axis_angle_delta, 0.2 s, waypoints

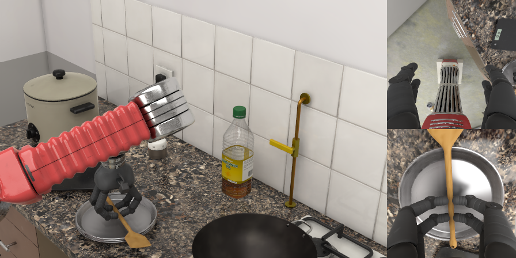R 413 -460 26, 0 0 -100, -34 94 0, 5, tips 18 -12 129, 18 9 130, -18 10 130, -18 -11 130. L 544 -19 292, 0 0 -100, 0 -100 0, 126, tips 18 74 147, 18 -74 147, -18 -74 147, -18 74 147. Camera -830 -512 882, 89 -10 -45, -11 -99 0

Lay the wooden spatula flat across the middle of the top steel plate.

right position: 0.0 0.1 -0.5; gripper: 0.0; thumb: 0.0 0.5 -0.3; index: 0.0 -0.8 -0.5; middle: 0.0 -0.9 -0.5; ring: 0.0 1.0 -0.6
left position: 0.0 0.0 0.0; rotation: 0.65 -0.28 -0.71 0.1
